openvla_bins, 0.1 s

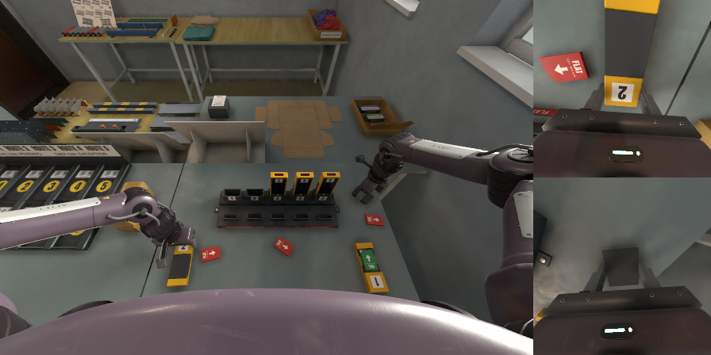R 404 69 800, 0 58 81, 76 -53 38, 57. L -290 241 677, 0 58 81, -100 4 -3, 58. Base. Head 0 54. Camera 1554, 0 -58 -81

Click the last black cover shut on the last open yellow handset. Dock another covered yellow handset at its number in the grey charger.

128 127 126 128 128 128 110 128 126 125 123 128 128 132 128 128 128 128 128
